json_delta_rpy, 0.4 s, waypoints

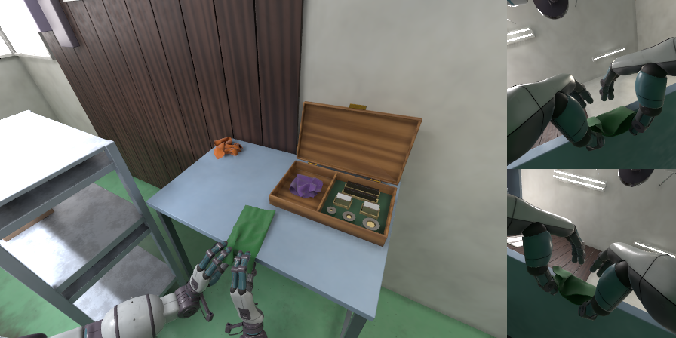R 616 -19 834, 90 34 26, -31 10 95, 80, tips 22 7 154, 30 108 155, 6 106 155. L 609 53 839, 90 -34 27, 32 9 -94, 78, tips 22 -8 154, 30 -107 155, 6 -106 155. Base. Camera 289 -304 1554, 65 45 -61, 52 -85 -8

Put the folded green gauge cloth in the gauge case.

{"right": {"position": {"x": -13.4, "y": -1.1, "z": -2.2}, "rotation": {"roll": 0.2, "pitch": 0.8, "yaw": 0.0}, "grip": 0.48, "thumb": {"thumb_x": 0.0, "thumb_y": 13.2, "thumb_z": 0.0}, "index": {"index_x": 0.0, "index_y": -10.4, "index_z": 0.0}, "middle": {"middle_x": 0.0, "middle_y": -12.0, "middle_z": 0.1}}, "left": {"position": {"x": -12.3, "y": 0.9, "z": -1.9}, "grip": 0.44, "thumb": {"thumb_x": -1.0, "thumb_y": -15.0, "thumb_z": 0.0}, "index": {"index_x": 0.0, "index_y": 10.5, "index_z": 0.0}, "middle": {"middle_x": 0.0, "middle_y": 12.0, "middle_z": 0.1}}, "base": {"forward": 0.0, "left": -0.4, "turn_left": 0.0}}
